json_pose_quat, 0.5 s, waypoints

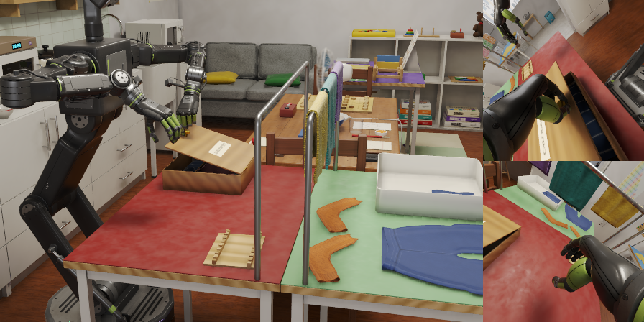R 379 -281 1033, 13 14 -98, 99 1 13, 50, tips 15 14 124, 21 79 125, 4 79 125, -12 80 122, -27 82 109. L 314 88 954, 1 1 -100, 1 100 1, 0, tips 18 -39 122, 16 -57 124, 7 -45 63, -10 -43 56, -22 -42 51. Base. Camera 1033 -1983 1527, -22 93 -30, 97 23 -1
{"right": {"position": [0.379, -0.281, 1.033], "rotation": [0.001, -0.698, -0.710, -0.094], "gripper": 0.050, "thumb": [0.015, 0.014, 0.124], "index": [0.021, 0.079, 0.125], "middle": [0.004, 0.079, 0.125], "ring": [-0.012, 0.080, 0.122], "little": [-0.027, 0.082, 0.109]}, "left": {"position": [0.314, 0.088, 0.954], "rotation": [0.005, 0.005, 1.000, 0.005], "gripper": 0.000, "thumb": [0.018, -0.039, 0.122], "index": [0.016, -0.057, 0.124], "middle": [0.007, -0.045, 0.063], "ring": [-0.010, -0.043, 0.056], "little": [-0.022, -0.042, 0.051]}, "base": [0.000, 0.000, 0.000]}

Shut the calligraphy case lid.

{"right": {"position": [0.380, -0.281, 1.033], "rotation": [0.002, -0.698, -0.710, -0.094], "gripper": 0.051}, "left": {"position": [0.305, 0.088, 0.911], "rotation": [0.005, 0.003, 1.000, 0.004], "thumb": [0.017, -0.046, 0.120], "index": [0.017, -0.048, 0.120], "middle": [0.006, -0.045, 0.063], "little": [-0.021, -0.042, 0.051]}}
